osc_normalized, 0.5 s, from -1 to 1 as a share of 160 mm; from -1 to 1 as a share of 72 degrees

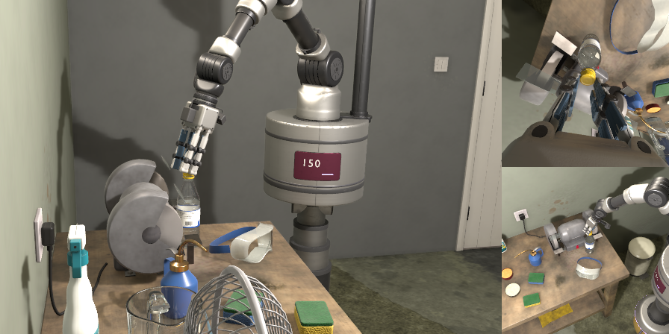R 509 -361 226, 23 -26 -94, 75 66 0, 28. Camera 2043 -126 622, -97 -4 -25, -5 100 3

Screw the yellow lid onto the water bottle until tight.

[-0.051, -0.014, -0.040, -0.004, -0.005, -0.650, 0.68]
